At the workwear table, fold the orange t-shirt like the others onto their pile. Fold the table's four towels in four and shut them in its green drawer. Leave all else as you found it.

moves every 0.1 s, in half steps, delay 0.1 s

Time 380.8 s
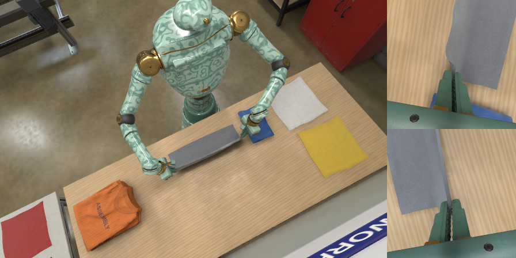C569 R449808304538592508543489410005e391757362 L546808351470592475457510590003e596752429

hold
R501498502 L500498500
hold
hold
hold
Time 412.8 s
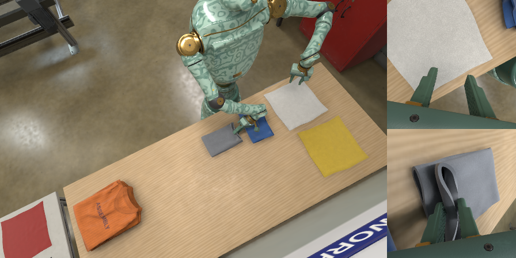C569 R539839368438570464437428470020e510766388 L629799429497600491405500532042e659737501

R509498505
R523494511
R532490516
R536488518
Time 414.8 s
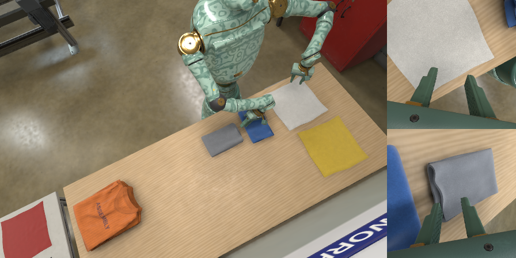C569 R552824374447579468429438465030e515758383 L632799431497600492405500532042e664737503

B502532500
B503537500
B503541501
B502545501
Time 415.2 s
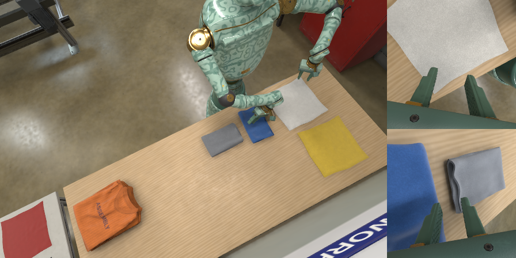C569 R566824380447579468429438465030e530757389 L646799437497600492405500531042e678737509

B502549501
B503551501
B503552501
B503552501
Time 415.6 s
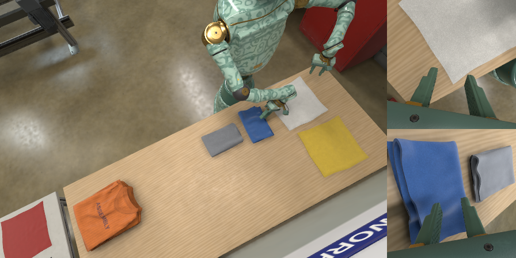C569 R586824389447579468430438465030e550757398 L666799446497600491405500531042e698737518

B503551501
B503549501
B503546501
B502543501
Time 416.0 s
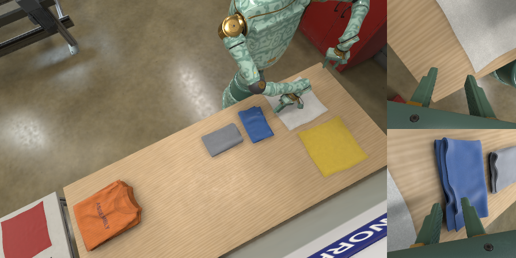C569 R607824397447578468430438465030e570757406 L686799455497600491405500531042e718737527

B502539500
B502534500
B502528501
B501522501
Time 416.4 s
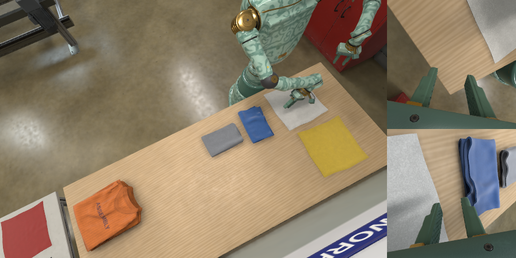C569 R622824404447578468430438465030e584757412 L701799461497600491405500531042e732737533

B501515500
B501508500
hold
hold
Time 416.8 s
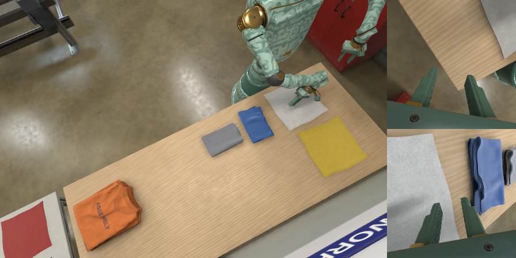C569 R627824406447578468430438465030e588757413 L707799463497600491405500531042e735737535

hold
hold
hold
R500504500e505492493 L500504500
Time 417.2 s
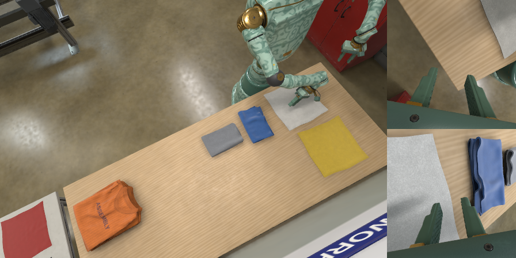C569 R627824406447579468430438465030e588757413 L706799463497600491405500531042e735737535

R500518500e518484482 L498518501e502516499
R500534500e524486477 L498534501e504530498
R500544500e525496479 L500544500e503538496
R500544500e525502483 L500546500e503540496
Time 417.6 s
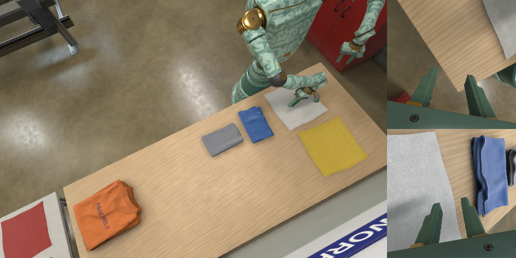C569 R627830406447578467430438465030e592756410 L706805463497600492405500531042e736743534

R500538500e523500484 L500538500e504536498
R500522500e523490487 L500522500e504526498
Re516482492
R500498500
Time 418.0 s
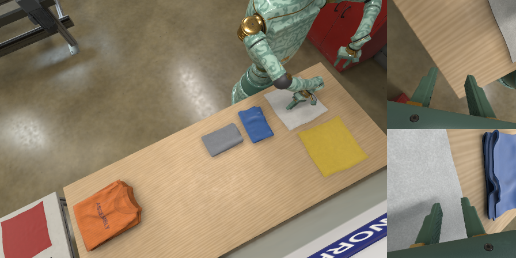C569 R627837406447578467430438465030e597754407 L706812463497600491405500531042e737749534

hold
hold
hold
R506492488511492495503 L491506469502500499500
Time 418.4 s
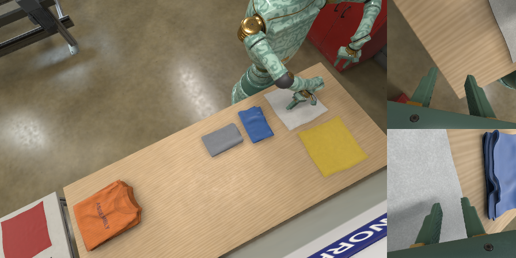C569 R627837406447578468430438465030e597754407 L706812463497600491405500531042e737748534

R509482478519484489505 L484510434504502500500
R510478471523480487500 L481510418506502499500
R512478470524480486503 L481510418505502497500
R511478472523480487500 L482512422505502497500
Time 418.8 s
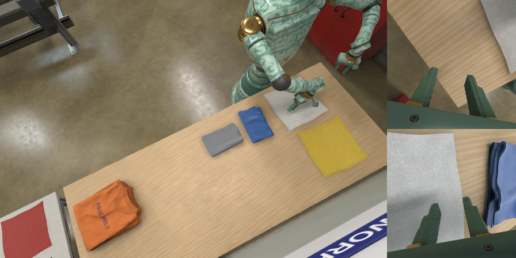C569 R629833401457586474431450448038e589751401 L703814450497600495405499531042e734758516

R512476474523480487500 L483512424506502499500
R512476474523480487500 L482512422506500499500
R509480473522480485500 L482512422504500498500
R504492467521478483500 L483518433502502499500
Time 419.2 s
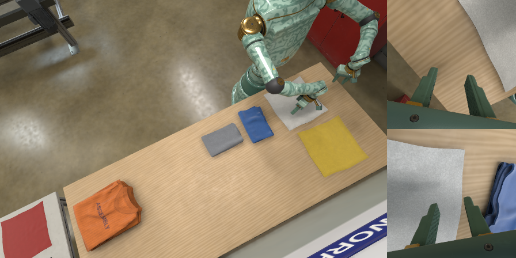C569 R632828395470594484435467431038e580750396 L699817433498600501405497532042e728762497

R496504460518476482503 L484526443
R492510455516474483500 L484530448498500501500
R491508453514474482500 L484530448
R493508452515474481500 L484532448499500503500
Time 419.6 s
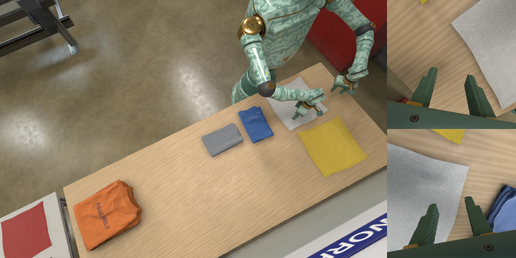C569 R631829386484598493446485417041e570753395 L696822420497600502406497533042e720766486

R492508455515474481500 L484532448
R492508455515474481500 L486530447
R493506457514474482500 L485528451498500501500
R493504472507484488500 L492518470
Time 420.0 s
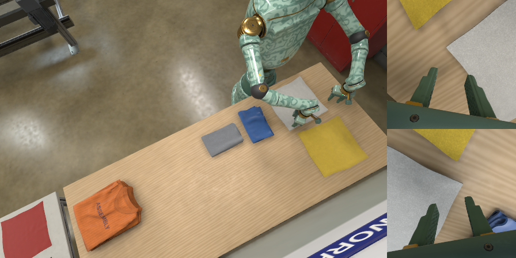C569 R630830376498600503463502407041e563756395 L692829409495600502406495533042e711769476

L498506492
hold
hold
hold
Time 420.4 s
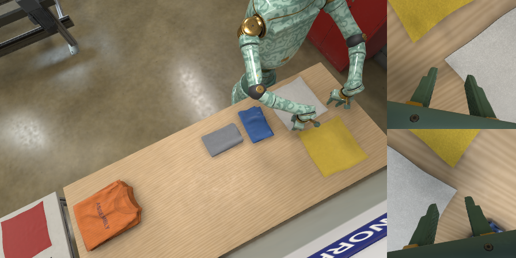C569 R629831374502600505467505406041e562756395 L692831406495600502406495533042e710769476

hold
R500522504 L496520500
R501542511 L495542503
R502552513 L495552503
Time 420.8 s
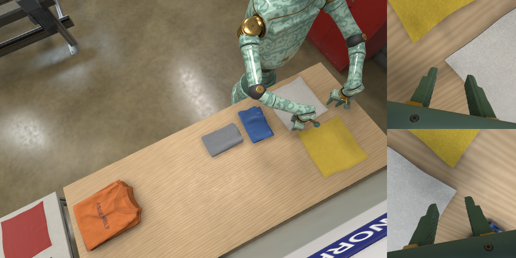C569 R629834374502600505467505406041e563759396 L691834406495600502406495533042e709771476

R502550508 L494550501
R500542504 L496542502
R499534503 L498534501
R501530502 L498532501
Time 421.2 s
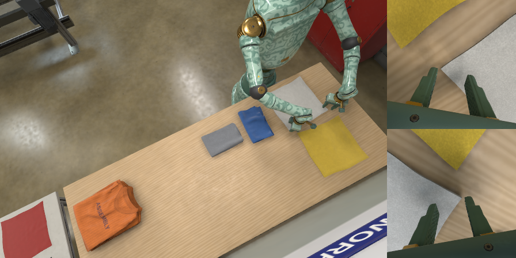C569 R629844375502600505467505406041e566764399 L690844406495600502406495533042e705774475

R499528503 L501528502
R498516501500500500500 L501516502
R500504500
R500500500500500500497 L500502500
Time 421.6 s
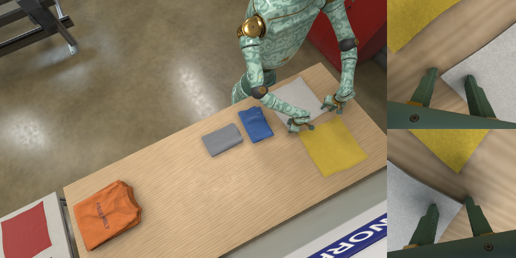C569 R629849376502600505467506406041e567765400 L690849407495600502406495533042e703775475

R500502500500500500496 L500502500
L500502500500500500497
R498500501498500501503
hold
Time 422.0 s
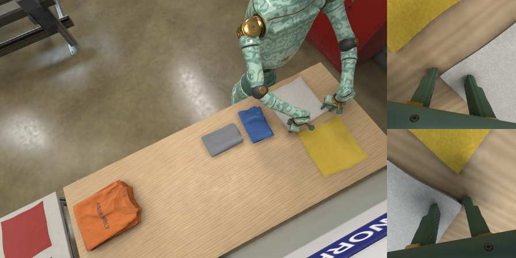C569 R629849376502600505467506406038e567765400 L690849406495600502406494533039e703775475

hold
hold
R500502500
R500504500 L500504500
hold
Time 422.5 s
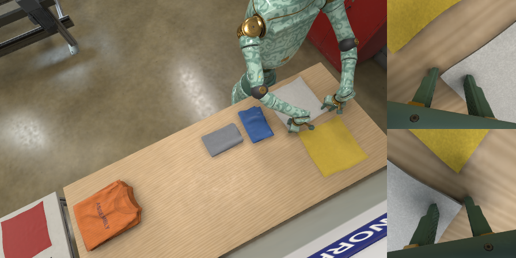C569 R629849376502600505467505406040e567766400 L690849406495600502406494533039e703775475

hold
hold
R500504500
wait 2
R500504500500500500495 L500504500500498500493
hold
R500504500500500500497 L499504503501500497490
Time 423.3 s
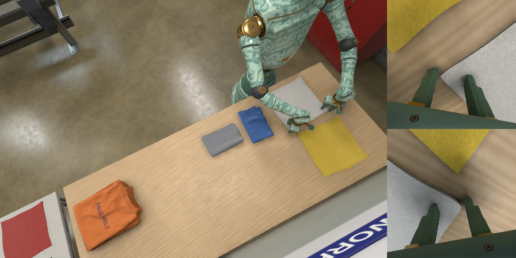C569 R629849376502600505467506406035e568766400 L690849406494600502406494533033e703775475

L501504502
L503504501499500498510
hold
hold
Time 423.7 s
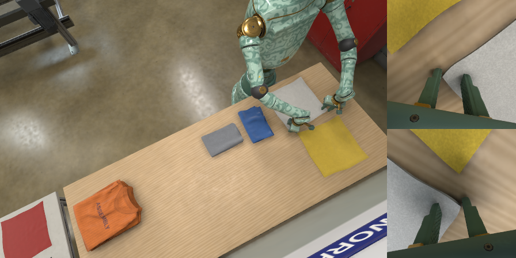C569 R630849376502600506467506406032e568766400 L690849406495600501406495533035e703775475

L501504502502500499500
R497504499498500501495 L501504502502500499490
L499504503500500500490
R497504499
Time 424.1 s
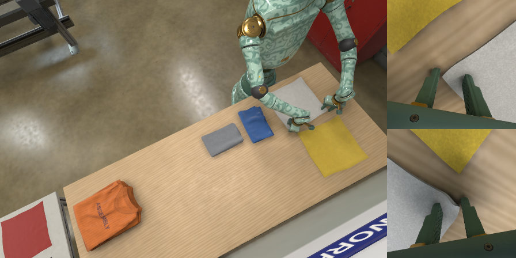C569 R630849376502600505467506406027e567766400 L689849406494600502406494533025e703775475

L502504504501500497504
hold
hold
hold
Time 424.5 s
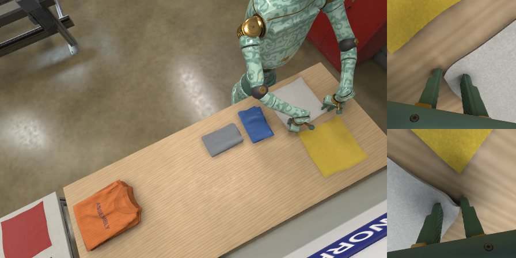C569 R630849376502600505467506406027e567766400 L689849406495600502406495533029e703775475

R497504499501500502494 L502504504502500499491
R498504501
R498504501498500501500 L504504503
hold
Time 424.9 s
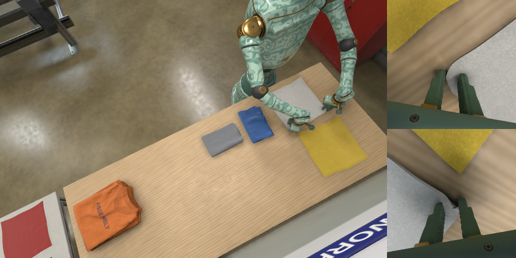C569 R630849377502600506467506406022e568766400 L689849406495600502406494533020e703775475

hold
hold
R497504499499500503494 L504504503499500498496
L502504504
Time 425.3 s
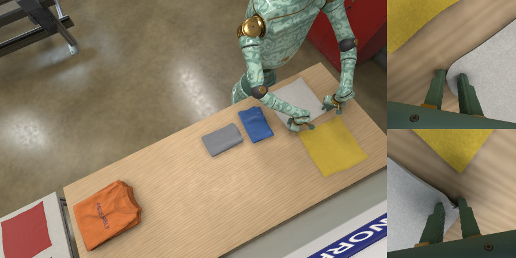C569 R630849377502600505467506406016e568766400 L689849406495600502406494533019e703775475

R497504499
R497504499500500500500 L504504503502500499500
hold
hold
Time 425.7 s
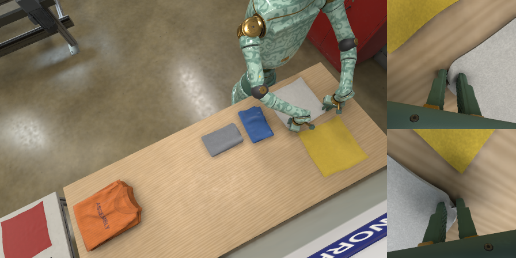C569 R630849377502600506467506406016e568766400 L689849406494600501406494533017e703775475

R496504497498500501494 L504504503501500497493
R497504499 L502504504
R496504500499500503494 L502504504502500499494
hold
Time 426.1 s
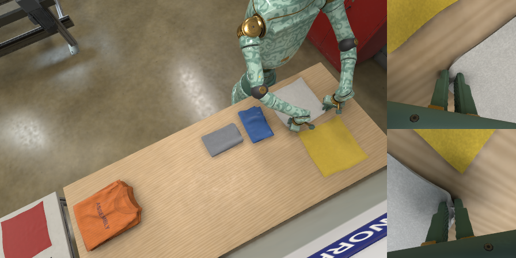C569 R630849377503600505467506406011e568766400 L689849407495600501406494533005e703775475

L504506503501500497507
hold
hold
R497504499498500501504
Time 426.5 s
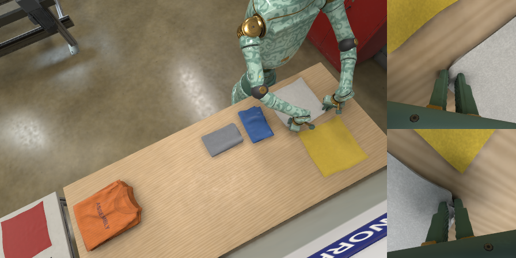C569 R630849377502600505467506406011e568766400 L689849406495600502406495532012e703775475

hold
R497504499500500500495
hold
hold
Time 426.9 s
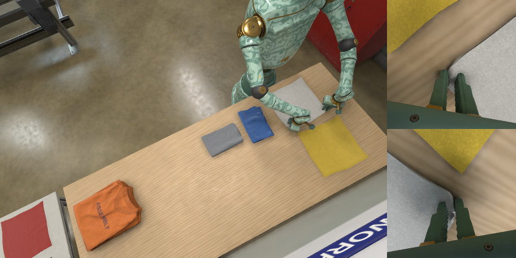C569 R630849377503600505467506406010e567766400 L689849406495600502406495533012e703775475

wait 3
R496504500499500503504
hold
hold
R497504499500500500496
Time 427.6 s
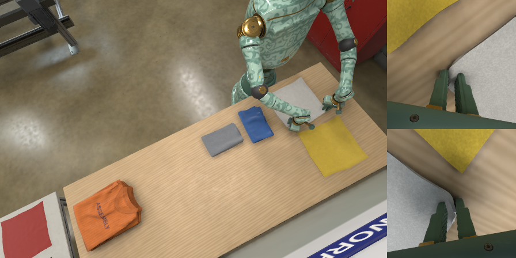C569 R630849377502600505467505406015e567766400 L689849406495600502406495533012e703775475

hold
hold
hold
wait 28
R496504497499500503496 L502504504500500500495
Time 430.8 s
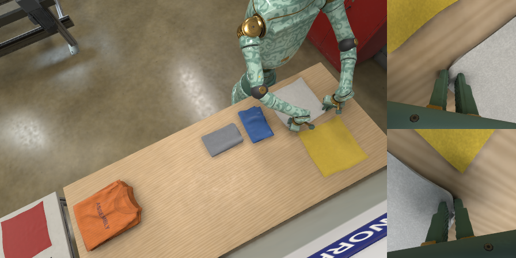C569 R630849377503600505467506406011e567766400 L689849406495600502406495533012e703775475

R497504499
hold
R497506499498500501503
R496506500498500501495
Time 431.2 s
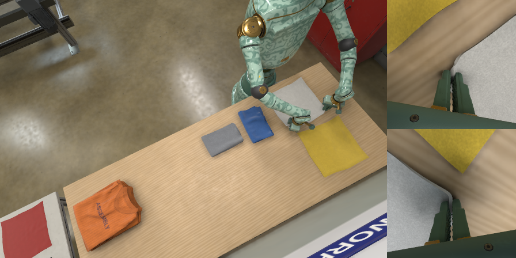C569 R630849377502600505467505406007e568766400 L688849407494600501406494533005e703776475

R496504500 L502504504
hold
R496506500501500502500
hold
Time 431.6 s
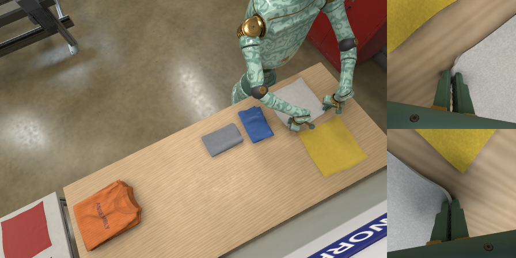C569 R630849377502600505467506406003e567766400 L688849407494600501406494533005e703776475

hold
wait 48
R497490504501496502500 L500490504503506501500
R498476505503490501500 L496476506504510503500
R498466505504488498500 L496468506504512503500
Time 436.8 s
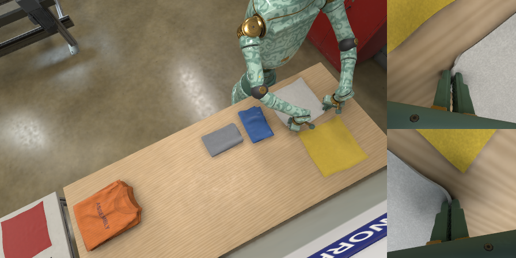C569 R630847378502600506469506405003e566765399 L688847407494600502407493535005e704775475

R500462509505486497500 L496466506502514504500
R496464511506478499500 L495464507503520505500
R495466513507470501500 L492464511505528506500
R494466516509466500500 L491464513505534506500
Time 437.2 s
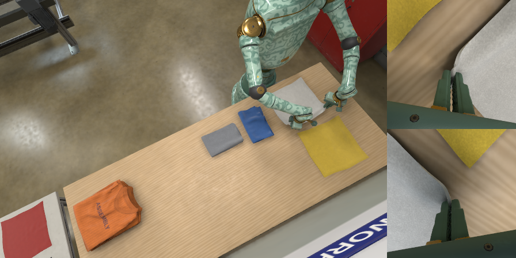C569 R630840380502599510483510402003e564762397 L687840408491599505412490547005e707773476

R493464517509466500500 L492466515505534506500
R493466517507466501500 L492466515505534506500
R493466517506468499500 L491466513503532505500
R493472517500474491500 L490472516494526505500
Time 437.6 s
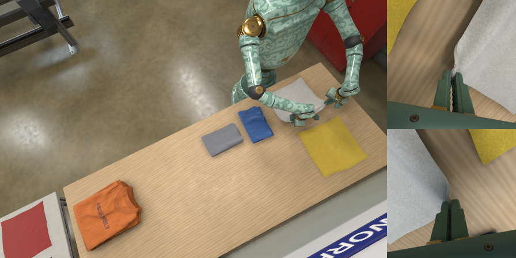C569 R628832383499599515508516402003e562759396 L685832411488599510428484567005e709770476

R489476519493480481500 L489476519481520507500
R489480523490482476500 L488480521475516508500
R491478522490484474500 L488480521474516506500
R491480522488484475500 L490480520474516506500
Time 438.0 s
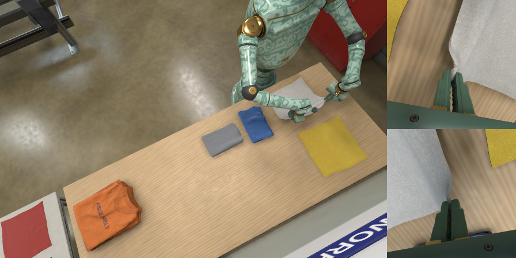C569 R626827387511599511525508403003e549759396 L683827415485599498439492579005e716772486

R490478520489484477500 L490478520475516508500
R491478522489482477500e442496508 L488478521475516508500
R491478522490482474500 L488478521474516506500
R491478522490484474500 L487476520472518507500
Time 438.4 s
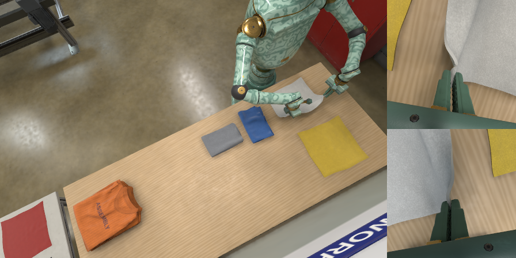C569 R624822392528596505537494407003e536759398 L681822419479596481449506586005e721774498

R490478520489486477500 L489478519475516508500
R494488514493490486500 L493486512485510505500
hold
L500500500500500500500
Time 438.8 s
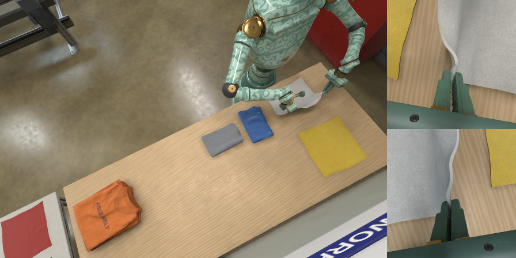C569 R623819395541591502543483411003e529759400 L679819423473591469457518589005e722775506

hold
R500498500
B492500500
L500500500 B477500500
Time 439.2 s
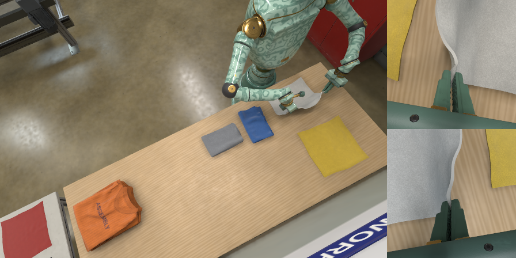C569 R623819395541591502543483411003e528759401 L679819423473591469457517589005e722775507

B463501499
B454501499
B453500499
B460500499
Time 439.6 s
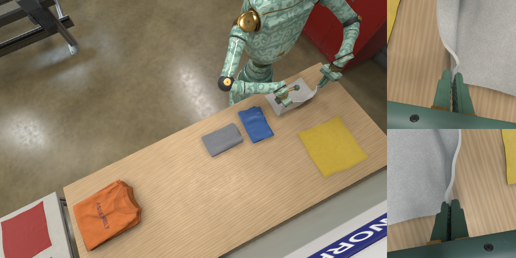C569 R615819411541591502543483411003e520759418 L671819438473591469457517589005e714775523

B472500499
hold
hold
hold
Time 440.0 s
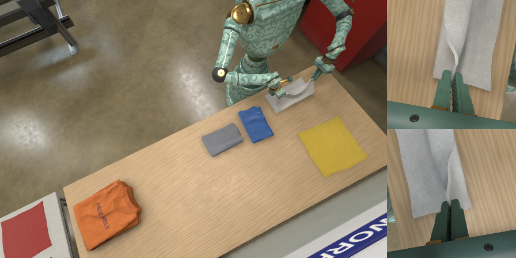C569 R610819419541591502542483411003e517759424 L667819446473591469457518589005e711775529

hold
hold
hold
hold
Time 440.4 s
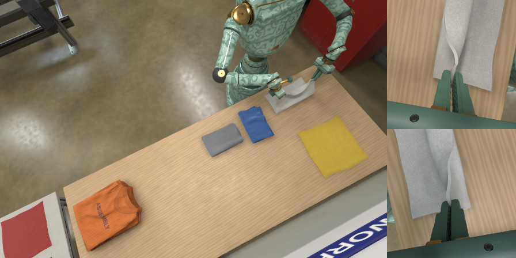C569 R611819419541591502542483411003e517759424 L667819446473591469457517589005e711775529

R500500500
hold
hold
hold
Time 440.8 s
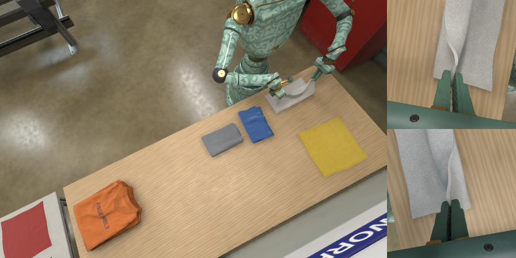C569 R611819419541591502542483411003e517759424 L667819446473591469457517589005e711775529

hold
hold
hold
R494508510489498496500 L494508512491500495500
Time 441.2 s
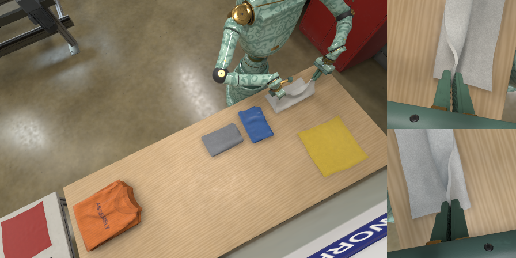C569 R611819419541591502542483411003e517759424 L667819446473591469457517589005e711775529

R489518519480498492500 L488518521480498492500
R487520524477498489500 L484520528477498489500
R486518522476498487500 L486518527477498489500
R488518521476498487500 L488518526477498489500
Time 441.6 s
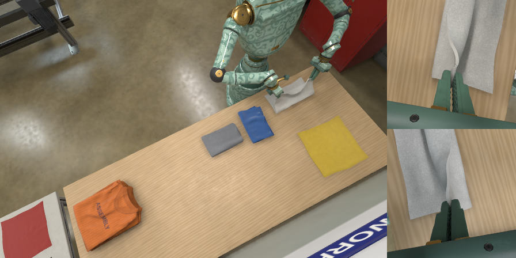C569 R608823422546588490542469415003e511763429 L665822450480588457458531585005e709779539

R488518521477498489500 L487520524477498489500
R488522521480498490500 L487522524480500490500
R490526520481498489500 L488524521480500492500
R491526518482500491500 L492524520482500491500
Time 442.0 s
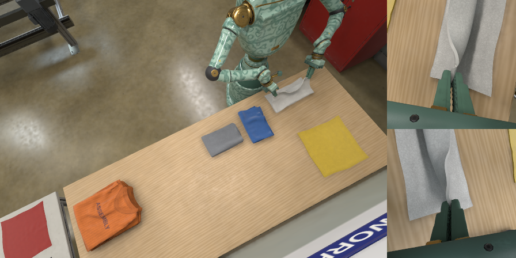C569 R606827427553582478540452422003e505768435 L662827455487582444461548579005e706782549

R491526518480500492500 L492526520482498491500
R491524518480500492500 L492526520480498492500
R489526519482500491500 L492526520482500491500
R490532516484498490500 L493530519485500492500
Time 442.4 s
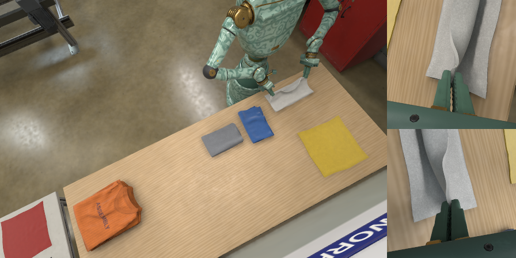C569 R604833430558574467536440429003e502773443 L660833459492574433463560571005e702785558

R492536515485498492500 L493536517486500494500
R492540515486500494500 L493540517486500494500
R492536515488500494500 L493536517488498493500
R494522510492500497500 L496522511
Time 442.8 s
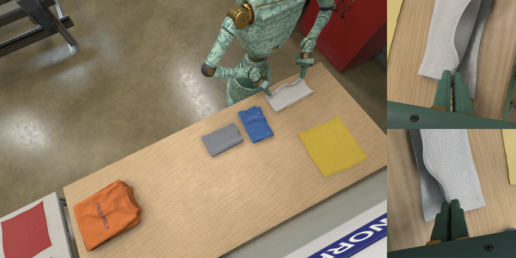C569 R602841434563567460533431436003e500779450 L659841463496567426467569564005e696788565

L499508503497500499500
hold
L500500500
hold
